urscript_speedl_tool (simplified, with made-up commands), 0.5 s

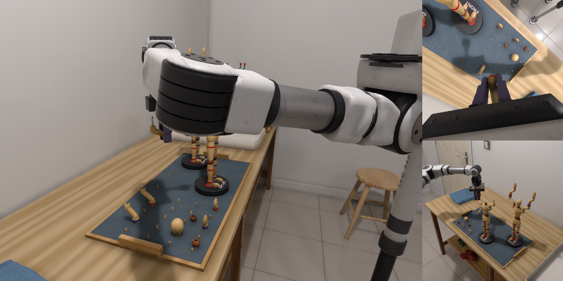R -121 232 669, 0 100 0, 50 0 -87, 18. Base. Camera 486, 0 34 94, 100 -1 0

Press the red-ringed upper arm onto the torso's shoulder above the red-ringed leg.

speedl(in_tool([0.168, -0.028, -0.160, -0.01, -0.01, -0.90]), a=5)
rq_move(255)
set_base([0.000, 0.000, 0.000])
